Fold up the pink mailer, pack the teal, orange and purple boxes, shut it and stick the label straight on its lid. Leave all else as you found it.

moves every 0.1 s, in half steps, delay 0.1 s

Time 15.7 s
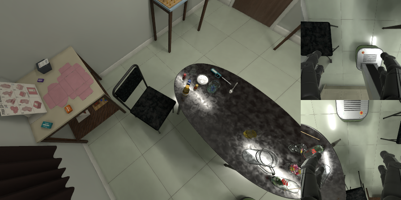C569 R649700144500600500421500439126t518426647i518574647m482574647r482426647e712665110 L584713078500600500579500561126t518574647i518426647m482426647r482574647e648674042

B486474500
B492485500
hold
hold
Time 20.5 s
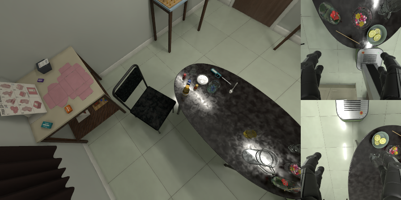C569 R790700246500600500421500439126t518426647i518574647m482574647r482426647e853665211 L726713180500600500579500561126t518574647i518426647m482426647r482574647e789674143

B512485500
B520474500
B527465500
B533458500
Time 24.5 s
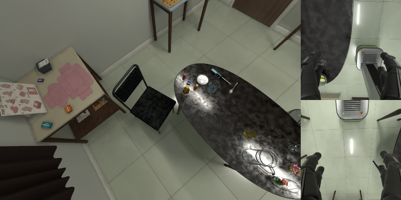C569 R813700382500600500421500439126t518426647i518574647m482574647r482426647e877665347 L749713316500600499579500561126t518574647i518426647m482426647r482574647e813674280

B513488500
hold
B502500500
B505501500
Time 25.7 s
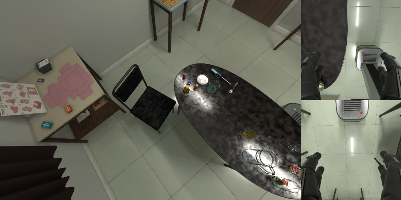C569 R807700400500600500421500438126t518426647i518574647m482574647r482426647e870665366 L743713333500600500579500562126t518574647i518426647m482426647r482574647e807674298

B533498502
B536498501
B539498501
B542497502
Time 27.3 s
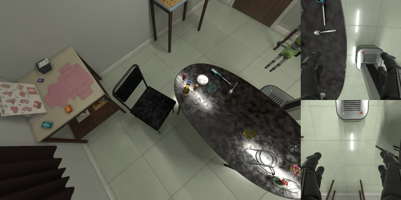C569 R759700461500600500423500436126t518426647i518574647m482574647r482426647e823665430 L697713393500600500577500564126t518574647i518426647m482426647r482574647e762674360

B563496503
B564496503
B564496503
B564496503
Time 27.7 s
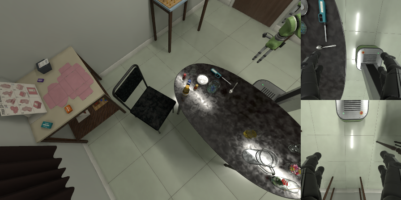C569 R743700482500600500424500435126t518426647i518574647m482574647r482426647e807665451 L681713413500600500576500565126t518574647i518426647m482426647r482574647e746674380

B564496503
B564497503
B564496503
B564496503
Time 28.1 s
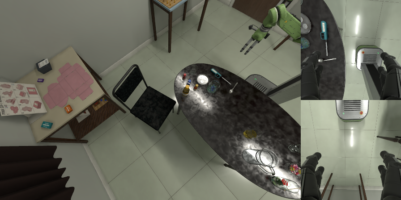C569 R726700503500600500424500435126t518426647i518574647m482574647r482426647e791665472 L664713434500600500576500565126t518574647i518426647m482426647r482574647e730674401

B563496503
B562497503
B561496503
B560496503
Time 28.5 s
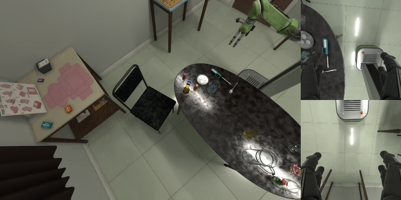C569 R709700524500600500425500434126t518426647i518574647m482574647r482426647e774665493 L648713454500600500575500566126t518574647i518426647m482426647r482574647e714674422

B559496503
B558497503
B556497503
B554497502
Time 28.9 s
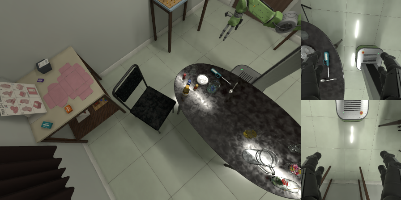C569 R693700542500600500425500433126t518426647i518574647m482574647r482426647e758665513 L633713472500600500575500567126t518574647i518426647m482426647r482574647e699674441

B552497502
B550497502
B549497503
B546497502
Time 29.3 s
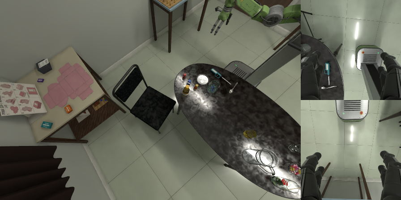C569 R680700557500600500426500433126t518426647i518574647m482574647r482426647e744665530 L620713486500600500574500567126t518574647i518426647m482426647r482574647e686674458

B544497502
B541497502
B539498502
B536498502
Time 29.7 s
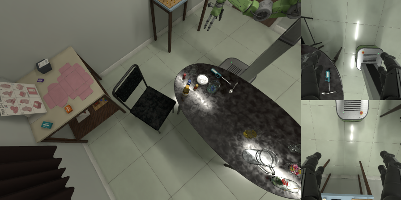C569 R666700573500600500426500432126t518426647i518574647m482574647r482426647e732665545 L607713502500600500574500567126t518574647i518426647m482426647r482574647e674674472

B534498502
B531498502
B528498501
B524499501
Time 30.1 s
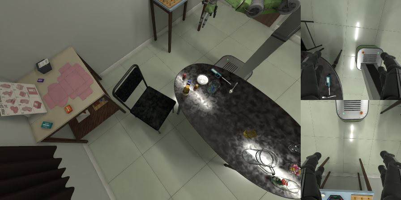C569 R656700584500600500427500432126t518426647i518574647m482574647r482426647e723665556 L598713512500600500573500568126t518574647i518426647m482426647r482574647e665674483

B521499501
B518499501
B515499501
B512499500
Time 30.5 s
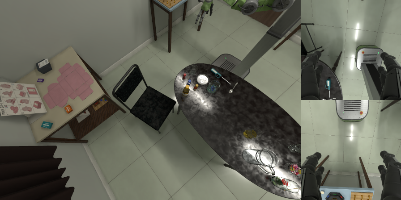C569 R651700590500600500427500432126t518426647i518574647m482574647r482426647e717665563 L593713519500600500573500568126t518574647i518426647m482426647r482574647e659674489

B509499500
B506499500
hold
B502500501
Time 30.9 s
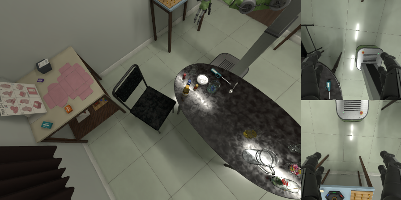C569 R648700594500600500427500432126t518426647i518574647m482574647r482426647e714665566 L589713522500600500573500568126t518574647i518426647m482426647r482574647e657674493

B504500503
B508500506
B512500509
B515500511
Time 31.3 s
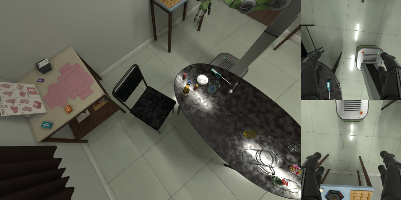C569 R647700594500600500427500431126t518426647i518574647m482574647r482426647e713665567 L589713522500600500573500569126t518574647i518426647m482426647r482574647e656674493

B519500513
B522501515
B525501518
B527500520
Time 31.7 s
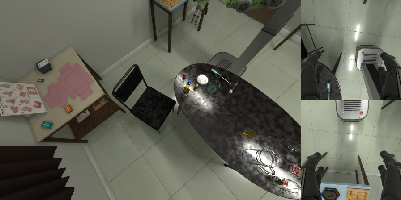C569 R639700597500600500430500429126t518426647i518574647m482574647r482426647e705665572 L584713523500600500570500571126t518574647i518426647m482426647r482574647e651674496

B531500523
B534501525
B537501527
B540501528
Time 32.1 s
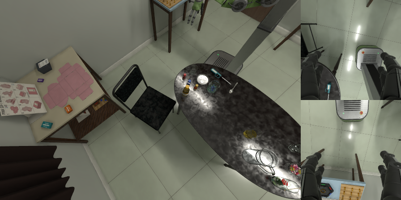C569 R623700600500600500435500424126t518426647i518574647m482574647r482426647e692665580 L573713523500600500565500576126t518574647i518426647m482426647r482574647e643674501

B542501530
B545501532
B547501535
B550501536
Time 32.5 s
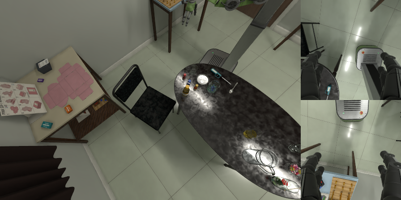C569 R603700604500600500442500419126t518426647i518574647m482574647r482426647e673665589 L560713522500600500558500581126t518574647i518426647m482426647r482574647e631674506

B552501538
B553501538
B555502540
B557502541
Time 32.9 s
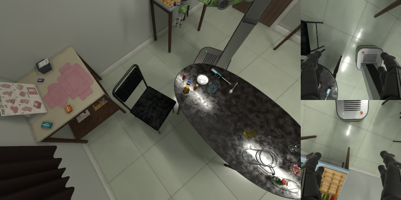C569 R578700606500600500451500413126t518426647i518574647m482574647r482426647e649665599 L544713520500600500549500587126t518574647i518426647m482426647r482574647e616674512

B559502543
B561502544
B561502544
B562502545
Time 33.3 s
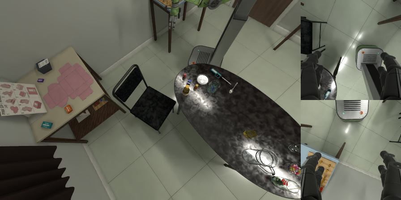C569 R549700604500600500462500408126t518426647i518574647m482574647r482426647e621665606 L526713515500600500538500592126t518574647i518426647m482426647r482574647e599674516

B563502546
B564503546
B564503546
B565502547
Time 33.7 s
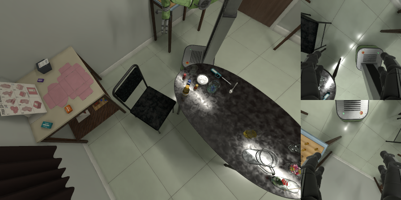C569 R518700599500600500474500403126t518426647i518574647m482574647r482426647e589665610 L507713507500600500526500597126t518574647i518426647m482426647r482574647e579674517

B565502547
B564502547
B564503546
B564502546
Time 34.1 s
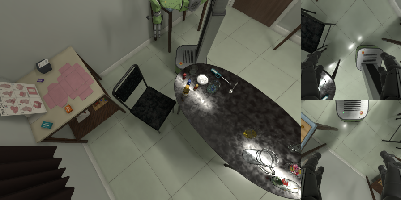C569 R487700589500600500488500401126t518426647i518574647m482574647r482426647e556665610 L489713497500600500512500599126t518574647i518426647m482426647r482574647e559674517

B563502545
B562502545
B561503544
B560502544
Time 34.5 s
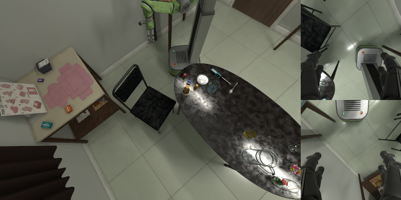C569 R459700575500600500501500400126t518426647i518574647m482574647r482426647e525665605 L473713484500600500499500600126t518574647i518426647m482426647r482574647e540674513

B559502543
B557502542
B555502540
B553501538
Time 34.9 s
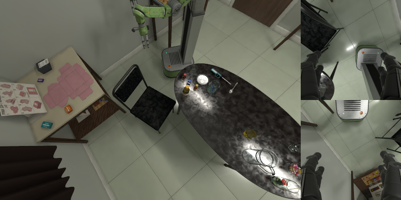C569 R435700559500600500514500401126t518426647i518574647m482574647r482426647e496665597 L460713470500600500487500599126t518574647i518426647m482426647r482574647e523674508

B551501537
B549501536
B548501534
B545501532
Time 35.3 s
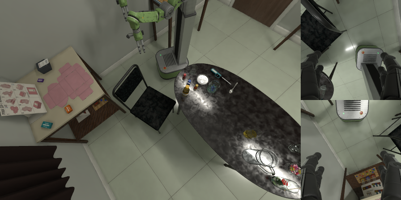C569 R415700543500600500524500403126t518426647i518574647m482574647r482426647e472665587 L450713457500600500476500597126t518574647i518426647m482426647r482574647e509674501

B542501530
B539501528
B537501526
B534501525
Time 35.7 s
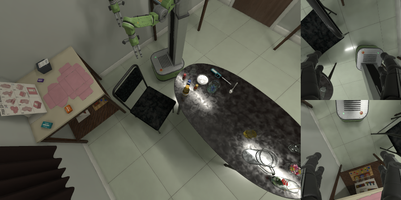C569 R400700528500600500533500406126t518426647i518574647m482574647r482426647e453665577 L442713445500600500467500594126t518574647i518426647m482426647r482574647e497674495

B530500523
B527500520
B524500517
B522500515
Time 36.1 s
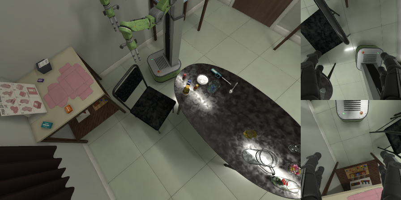C569 R390700516500600500539500408126t518426647i518574647m482574647r482426647e440665569 L438713436500600500461500592126t518574647i518426647m482426647r482574647e489674490

B518500513
B515500511
B511500508
B508500506
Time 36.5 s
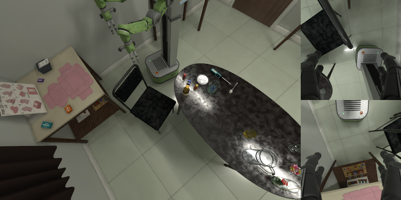C569 R385700508500600500543500410126t518426647i518574647m482574647r482426647e432665563 L435713431500600500457500590126t518574647i518426647m482426647r482574647e484674486

B504500503
B503500502
B508498504
B518495509
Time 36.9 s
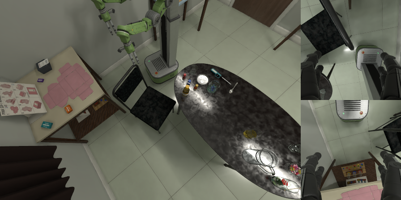C569 R383700506500600500544500410126t518426647i518574647m482574647r482426647e430665561 L435713429500600500456500590126t518574647i518426647m482426647r482574647e483674485

B529492515
B538490519
B545488523
B551486525
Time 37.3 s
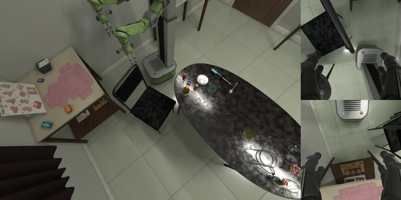C569 R376699501500600500547500412126t518426647i518574647m482574647r482426647e419665557 L430713426500600500453500588126t518574647i518426647m482426647r482574647e475674482

B554485527
B555486528
B553486528
B550487526
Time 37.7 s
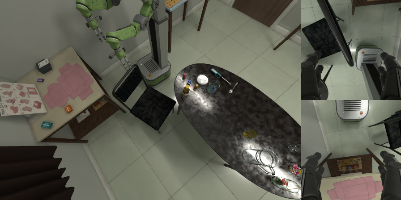C569 R356700487500600500554500416126t518426647i518574647m482574647r482426647e396665547 L416713416500600500446500584126t518574647i518426647m482426647r482574647e457674477

B546488523
B539490520
B530492515
B520494511
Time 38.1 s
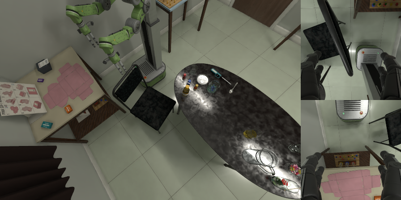C569 R341700473500600500559500420126t518426647i518574647m482574647r482426647e377665536 L405713407500600500441500580126t518574647i518426647m482426647r482574647e443674471

B510497505
B506499502
B509499499
B519498500
